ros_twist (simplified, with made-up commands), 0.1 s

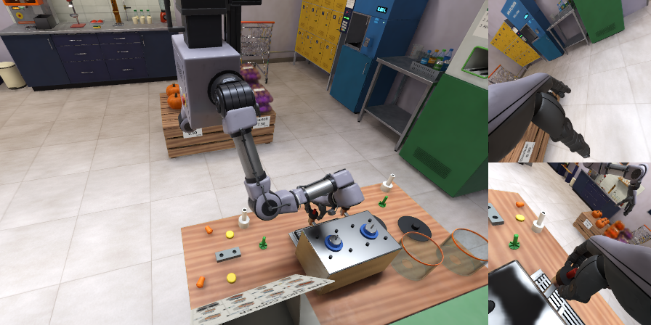R 359 -352 202, -1 -1 -100, -32 95 0, 36, tips 15 20 125, 23 71 125, 5 71 126, -11 40 66, -27 37 59. L 340 341 293, 0 0 -100, -87 -50 0, 96, tips 15 12 123, 26 -105 124, 5 -106 125, -16 -106 122, -40 -102 103. Base. Camera -174 -871 1038, 28 72 -64, 94 -34 3

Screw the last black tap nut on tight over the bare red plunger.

right_twist: {linear: {x: 0.000, y: 0.000, z: 0.000}, angular: {x: -0.03, y: 0.02, z: -2.08}}
right_gripper: {position: 0.019}
right_thumb: {thumb_x: -0.001, thumb_y: 0.053, thumb_z: -0.011}
right_index: {index_x: 0.000, index_y: -0.022, index_z: -0.008}
right_middle: {middle_x: 0.000, middle_y: -0.027, middle_z: -0.010}
right_ring: {ring_x: 0.001, ring_y: 0.000, ring_z: -0.021}
right_little: {little_x: 0.004, little_y: 0.008, little_z: -0.017}
left_twist: {linear: {x: 0.000, y: 0.000, z: 0.000}, angular: {x: 0.00, y: 0.00, z: 0.00}}
left_gripper: {position: 0.096}
left_thumb: {thumb_x: 0.000, thumb_y: 0.000, thumb_z: 0.000}
left_index: {index_x: 0.000, index_y: 0.000, index_z: 0.000}
left_middle: {middle_x: 0.000, middle_y: 0.000, middle_z: 0.000}
left_ring: {ring_x: 0.000, ring_y: 0.000, ring_z: 0.000}
left_little: {little_x: 0.000, little_y: 0.000, little_z: 0.000}
cmd_vel: {linear: {x: 0.000, y: 0.000}, angular: {z: 0.00}}
